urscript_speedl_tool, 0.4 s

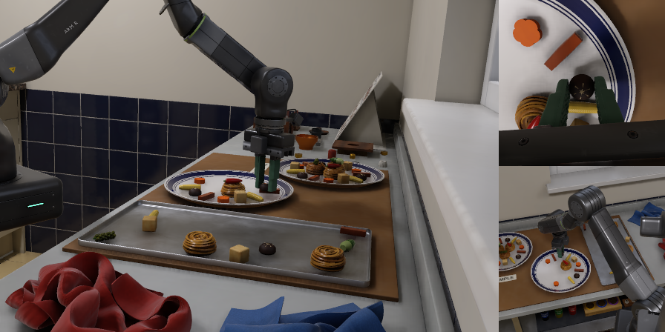R 55 313 1184, 0 100 -1, 75 -1 -66, 26. Base. Camera 356, 1 22 97, 100 -6 0

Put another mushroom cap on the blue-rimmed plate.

speedl(in_tool([-0.001, -0.002, 0.036, 0.00, -0.01, 0.00]), a=5)
rq_move(166)
set_base([0.000, 0.000, 0.000])
